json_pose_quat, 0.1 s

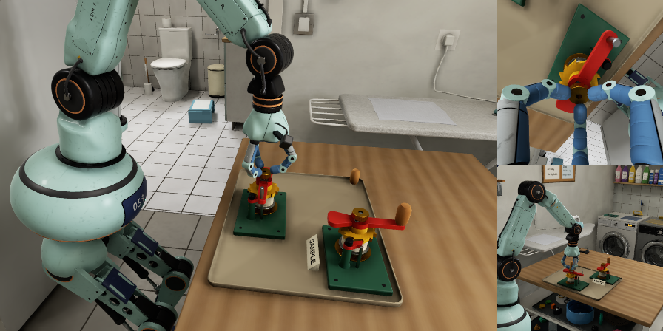R 393 -85 108, -1 2 -100, -100 1 1, 23, tips 0 -22 133, 16 10 133, -15 9 133. Base. Camera 437 -734 479, -10 87 -48, 99 13 2
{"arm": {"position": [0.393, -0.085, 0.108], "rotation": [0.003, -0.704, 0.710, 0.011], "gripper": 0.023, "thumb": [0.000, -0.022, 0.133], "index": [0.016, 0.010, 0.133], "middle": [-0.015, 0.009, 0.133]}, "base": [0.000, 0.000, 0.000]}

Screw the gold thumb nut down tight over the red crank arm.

{"arm": {"position": [0.393, -0.084, 0.106], "rotation": [0.003, -0.704, 0.710, 0.012], "gripper": 0.027, "thumb": [0.000, -0.025, 0.133], "index": [0.019, 0.012, 0.133], "middle": [-0.018, 0.011, 0.133]}}
